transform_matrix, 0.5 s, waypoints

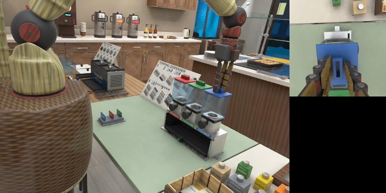R 634 -354 1076, 0 0 -100, -99 17 0, 24. Base. Camera -195 -728 1337, 67 65 -36, 72 -69 8
matrix: -0.167 -0.986 -0.002 0.634 -0.986 0.167 0.005 -0.354 -0.005 0.003 -1.000 1.076; gripper: 0.024
base: 0.000 0.000 0.000

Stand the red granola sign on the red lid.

matrix: -0.167 -0.986 -0.001 0.611 -0.986 0.167 0.005 -0.298 -0.004 0.002 -1.000 1.120
